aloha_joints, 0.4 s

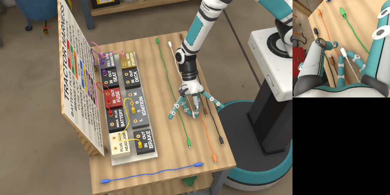R joints 7 39 125 66 49 22, 459 124 27, -2 70 -72, 2 -72 -70, 37, tips 0 -27 146, 112 -36 130, 16 21 146, -16 21 146, -113 -37 129. Torso joints 745. Base. Camera 731 748 1171, -6 -55 -84, -98 18 -5
[0.127, 0.673, 2.174, 1.151, 0.855, 0.388, 0.24, 0.000, -0.027, 0.146, 0.112, -0.036, 0.130, 0.016, 0.021, 0.146, -0.016, 0.021, 0.146, -0.113, -0.037, 0.129, 0.745, 0.000, 0.000, 0.000]

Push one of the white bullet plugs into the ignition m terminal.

[0.128, 0.693, 2.167, 1.166, 0.854, 0.368, 0.15, 0.000, -0.020, 0.146, 0.113, -0.036, 0.129, 0.012, 0.016, 0.147, -0.012, 0.016, 0.147, -0.113, -0.037, 0.129, 0.745, 0.000, 0.000, 0.000]
